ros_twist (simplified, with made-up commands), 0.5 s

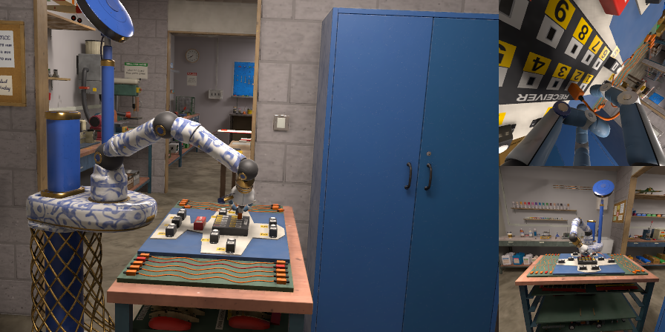R 569 121 97, -31 59 -75, -26 70 66, 33, tips 0 28 102, 20 11 146, -20 11 146. Base. Camera 1224 -1565 555, -34 93 -15, 93 35 4

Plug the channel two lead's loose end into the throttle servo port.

twist: {linear: {x: 0.017, y: -0.031, z: 0.048}, angular: {x: -0.06, y: -0.04, z: 0.00}}
gripper: {position: 0.033}
thumb: {thumb_x: 0.000, thumb_y: 0.000, thumb_z: 0.000}
index: {index_x: 0.000, index_y: 0.000, index_z: 0.000}
middle: {middle_x: 0.000, middle_y: 0.000, middle_z: 0.000}
cmd_vel: {linear: {x: 0.000, y: 0.000}, angular: {z: 0.000}}
